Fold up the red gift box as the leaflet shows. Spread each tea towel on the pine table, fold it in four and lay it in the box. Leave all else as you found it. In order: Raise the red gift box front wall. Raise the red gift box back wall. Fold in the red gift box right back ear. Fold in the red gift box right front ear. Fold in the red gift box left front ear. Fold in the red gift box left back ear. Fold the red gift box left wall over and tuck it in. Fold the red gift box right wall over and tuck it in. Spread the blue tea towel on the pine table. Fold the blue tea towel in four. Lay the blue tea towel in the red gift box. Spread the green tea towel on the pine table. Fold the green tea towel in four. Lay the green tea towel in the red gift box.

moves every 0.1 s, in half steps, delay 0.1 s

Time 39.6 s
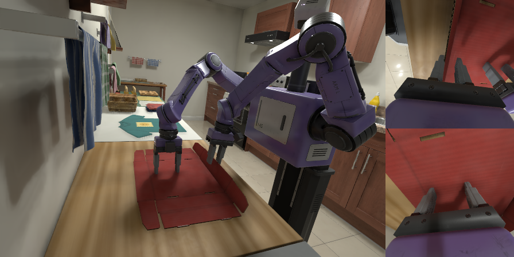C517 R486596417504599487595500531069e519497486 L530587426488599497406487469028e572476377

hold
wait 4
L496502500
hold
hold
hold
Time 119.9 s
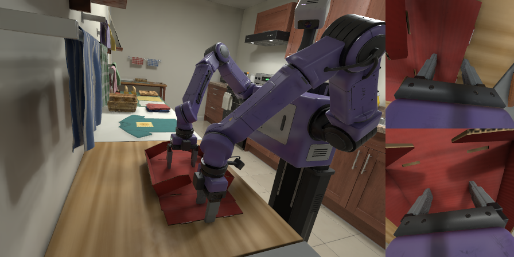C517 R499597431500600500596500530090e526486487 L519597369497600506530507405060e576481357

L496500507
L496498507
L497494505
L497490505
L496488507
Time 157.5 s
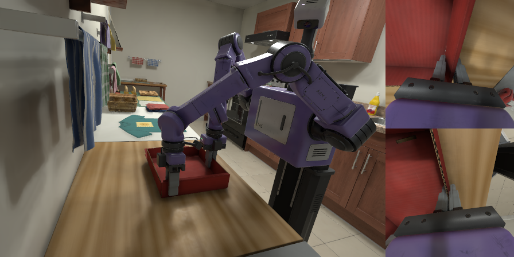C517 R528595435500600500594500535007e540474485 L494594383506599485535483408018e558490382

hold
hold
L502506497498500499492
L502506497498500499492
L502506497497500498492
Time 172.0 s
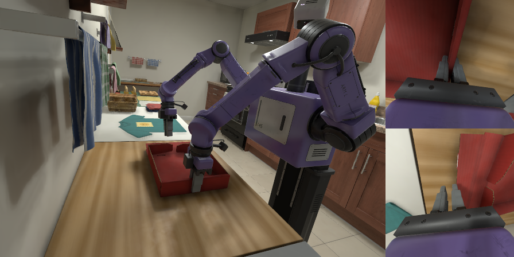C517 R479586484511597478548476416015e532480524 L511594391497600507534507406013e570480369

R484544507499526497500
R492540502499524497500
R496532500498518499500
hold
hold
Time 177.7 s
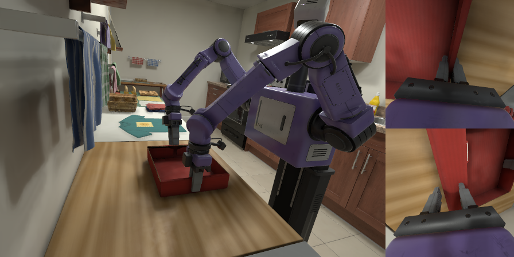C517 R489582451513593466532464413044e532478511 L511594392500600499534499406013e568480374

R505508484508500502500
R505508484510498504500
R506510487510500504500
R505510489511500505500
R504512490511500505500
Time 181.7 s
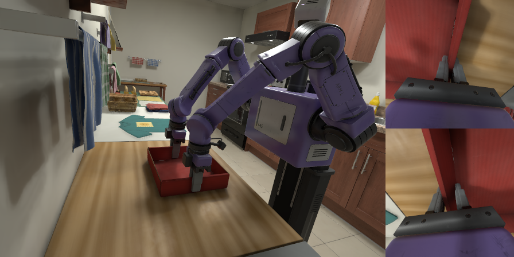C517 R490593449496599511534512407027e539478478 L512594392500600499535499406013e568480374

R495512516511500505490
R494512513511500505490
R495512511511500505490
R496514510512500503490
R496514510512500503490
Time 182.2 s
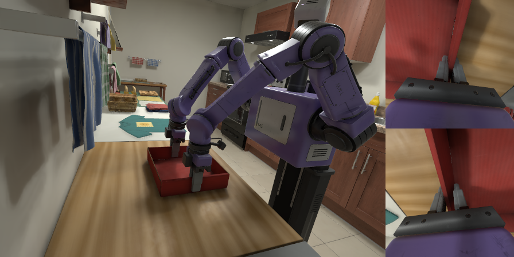C517 R489593450495599512534513407021e539478478 L512594392500600499535499406013e568480374

R498514508510500504490
R499514506508500502491
R500514504508500502492
R500512504508500502492
R500512504508500502492
R498512503508500502492
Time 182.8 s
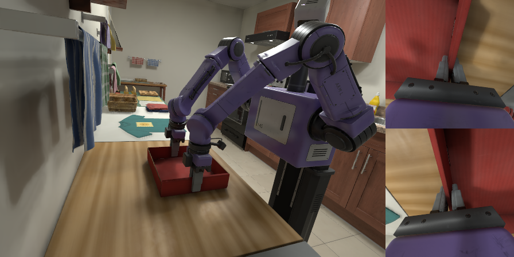C517 R489593451495599513534514407015e539478477 L512594392500600499535499406013e568480374

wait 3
Re495508492
R500514504e482508510
Re469510528
Re462514538
Re459518543
R498512503511500502500e470518526
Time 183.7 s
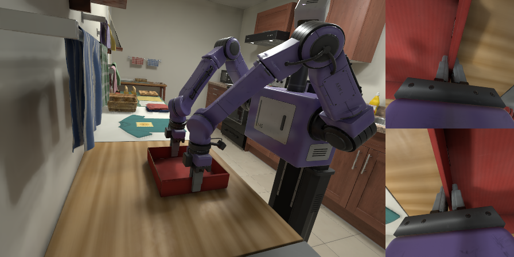C517 R489593451495599513534514407015e533479486 L512594392500600499535499406013e568480374

R498512503514500504500e486514496
R499512506518500504500e500510469
R499512506522500506500e509508454
R499510506524500507500e513508449
R499510506524500507500
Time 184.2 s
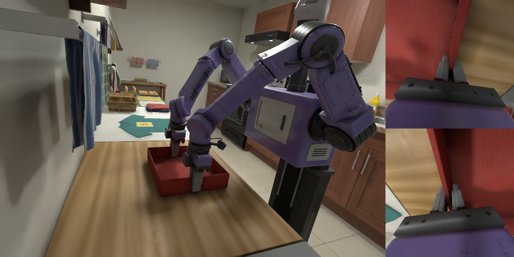C517 R489593451493598518534519408017e532480486 L512594392500600499535499406013e568480374

R499510506524500507500
R499508506525500509500
hold
hold
hold
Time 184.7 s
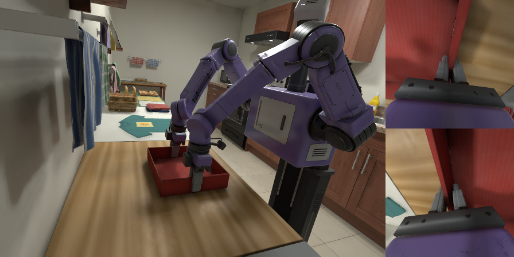C517 R489593451490596526533528410021e534481481 L512594392500600499535499406013e568480374

hold
R499504502504500500510
R501500498497500498505
R499498497493500496500
R500494496489500495503
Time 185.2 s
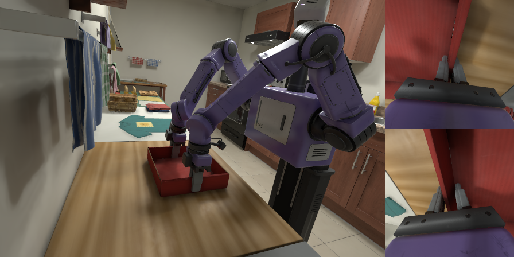C517 R489594451491597525533526409026e533481483 L511594392500600499534499406013e568480374

R502494497487500494500
R502496497487500494500
hold
hold
hold
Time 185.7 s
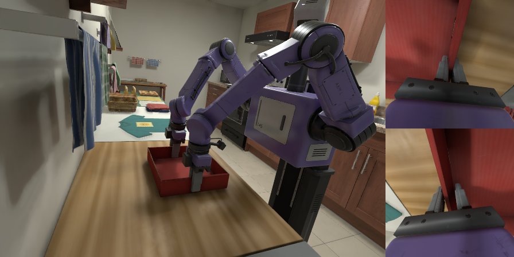C517 R489593451494598517534518408029e532480487 L511594392500600499535499406013e568480374

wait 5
R501502503
hold
hold
R500500500
hold
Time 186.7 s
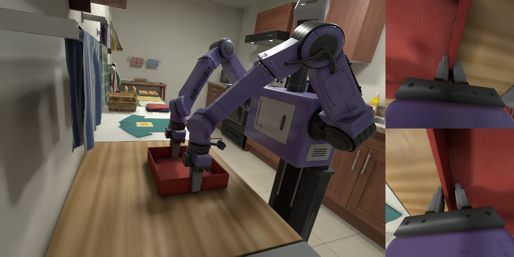C517 R489593451494598517534518408029e531480488 L511594392500600499535499406013e568480374

hold
R500486500494500499500
R500470500486500496500
R500458500483500494500
R500454500481500493500
R501456498481500493500
R500456500481500493500
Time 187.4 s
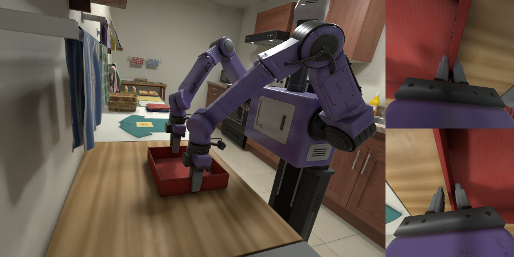C517 R489586451497600507535508406029e532477497 L511594392500600499535499406013e568480374

R499466506
R495476511
R494492517
R494502517
R494510513e492508514
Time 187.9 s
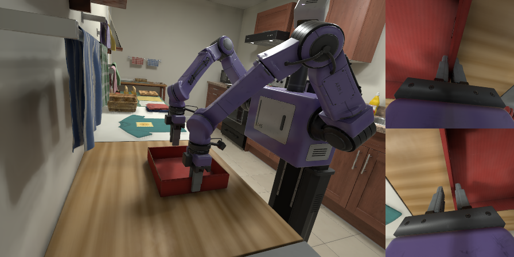C517 R489581453500600500535500406029e533476504 L511594392500600499535499406013e568480374

R496514507e490508508
R498516503e492508502
R499516502
R500516500
R500518500
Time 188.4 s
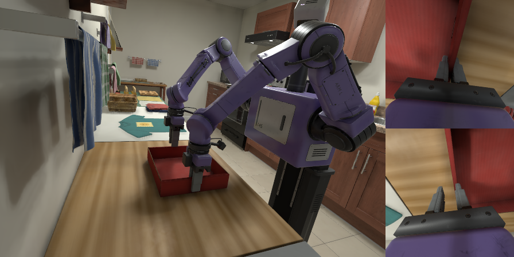C517 R488583454500600500535500406029e531477505 L511594392500600499535499406013e568480374

R500522500
R501526503
R501526503
hold
hold
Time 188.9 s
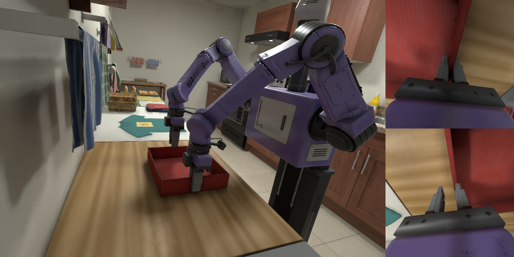C517 R488584454500600499535499406029e531478505 L511594392500600499535499406013e568480374

hold
R499514502496500500500
R497504501489498503500
R496488500482496503500
R494474501475496506500
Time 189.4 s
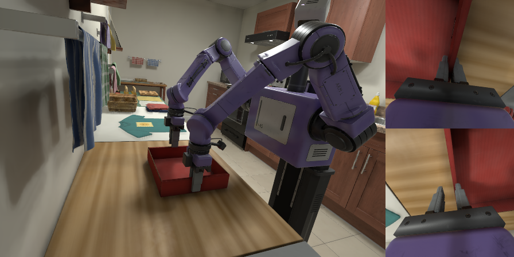C517 R488584454500600495535495407029e531478509 L512594392500600499535499406013e568480374

R492458502469496504500
R491450504465494507500 L500500500
R486446508464494506500 L500494500503500499500
R484446511461494506500 L499488502506500501500
R481446516459494505500 L494488517
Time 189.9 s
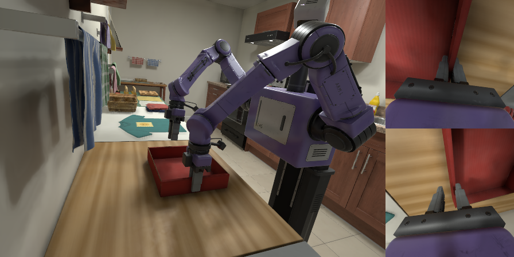C517 R486575455496596473539476411029e534479527 L511594392500600500534500406013e569480373

R481446519458494507500 L488492535
R476448523458494507500 L480496556
R475452525459494505500e518574605 L475498571
R474454526459492505500 L470500583502502501500
R476456527462494505500 L469500589
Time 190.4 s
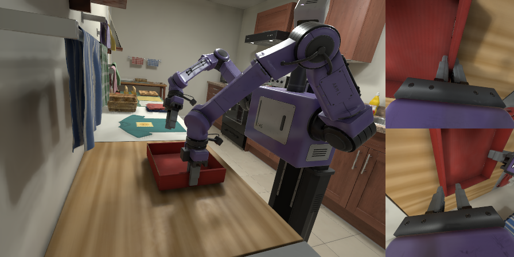C517 R482564459494584446544454423029e538492550 L508593401500600501535501406013e566481379

R477460526464494506500 L468498593502504501500
R478464524468494506500 L468498598
R480468521472496504500 L466500597
R484474518476496504500 L466500597502502501500e469536542
R490482513 L468500591502502501500e468542525
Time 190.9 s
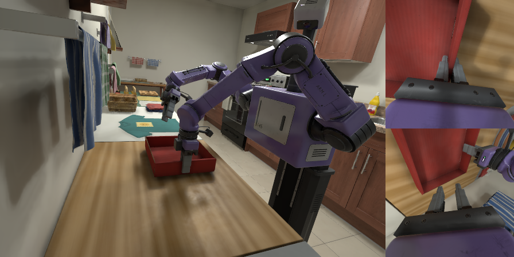C517 R477556464494568427549439438029e541506561 L501593420500600501533501406013e560487391

R496492507492498502500 L472500584e467546512
L474500573502502501500e470544507
L479500560e474540505
L485502540e480532502
L492504521499500502500e488522497
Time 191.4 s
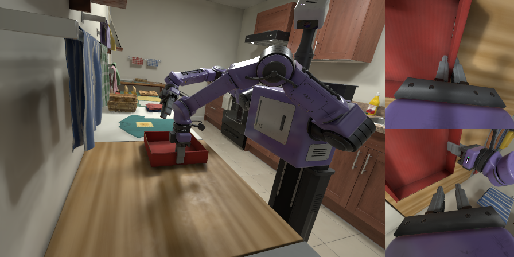C517 R476555465494564424551436442029e542508563 L496593436500600501532501405013e554495393

R501500498 L498506508e490516494
L499506502e491512495
L500506500500500500500e494510494
hold
hold
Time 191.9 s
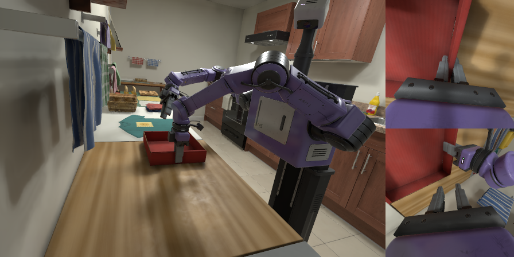C517 R476555465494564424551436442029e542508562 L495594437500600500532500405013e553498392

hold
L501500498500500500510
hold
L500500500500500500506
hold
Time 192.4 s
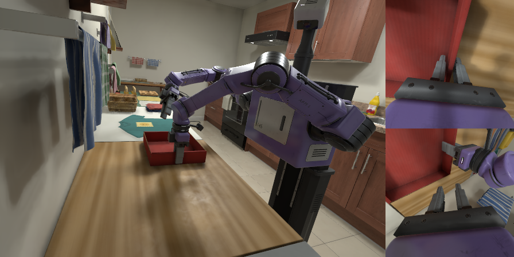C517 R476555465494564424551436442029e542508562 L495594437500600500532500405027e553498392

L500494500
L500472500
L500444500
L500422500
L503418499500500500503
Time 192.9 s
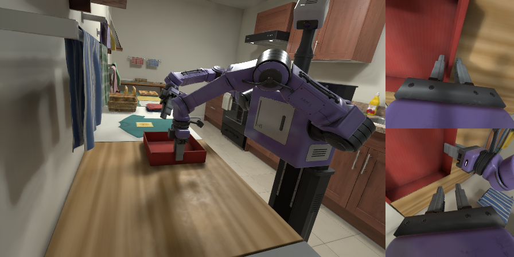C517 R476555465494564424551436442029e542508562 L495587437499600500532501405027e555495391

L503440499
L501468498
hold
hold
hold
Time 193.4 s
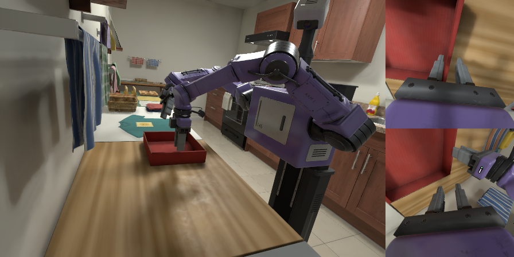C517 R476555465494564424551436442029e542508562 L495580437500600500532501405030e557491391

hold
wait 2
L500478481501506510500e515478476
L500454462502508520500e533454457
L499440441501512529500e551436440
L499442429502512532500e560438433
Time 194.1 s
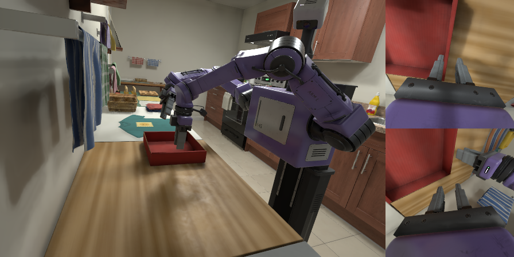C517 R476555465494564424551436442029e542508562 L495574432491600501528504404030e561486385

L497450421503512533500e562444430
R498500496499500502500 L497454418503512533500e563454428
R490492478495498509500 L496458415502514532500
R484484457487494518500 L495462412501514533500
R480476441483492524500 L494464411502512532500
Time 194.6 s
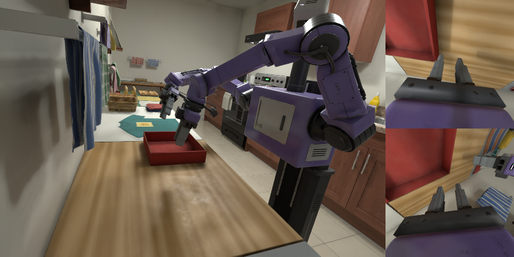C517 R475554462492562422554437445029e540508562 L494565416468595505517511402030e574476371

R477474434479492530500 L492466410503512533500
R475472433480492532500 L492468410503512533500
R475472433480492532500 L494468411502512534500e565496429
R475472433479490530500 L494470411501512533500
R476472431479490530500 L494470411502512532500
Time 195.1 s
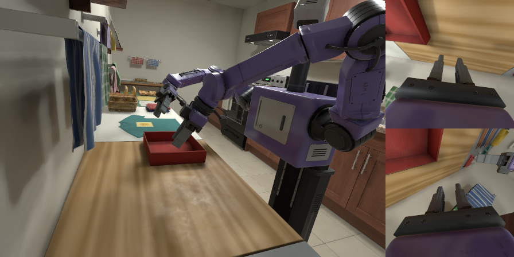C517 R470548449486549414570443457029e534509557 L492558397447584510505515401030e588473357

R476472431478490531500 L491472412502512532500
R475472433478492531500 L491472412503512533500
R477472434478492531500 L489472411503512533500
R477470434478492531500 L490472409503512533500
R478470433478492531500 L488472408501512533500e555554421
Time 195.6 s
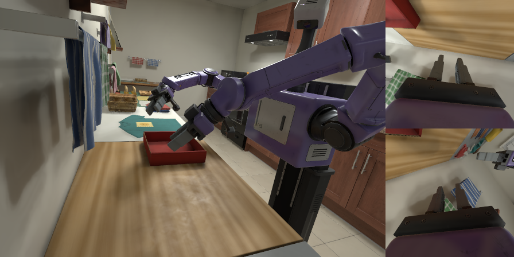C517 R465543435484532407583454470029e526514551 L490552379431570517493517402030e600478343

R477472434479492530500 L487474410501512533500e554570416
R477476439483498527500 L487474410501512533500e555588411
R476482443489504526500 L486472412503512533500e554608413
R479484447493510524500 L486472412503512533500
R479488450495512523500 L486474409503512533500
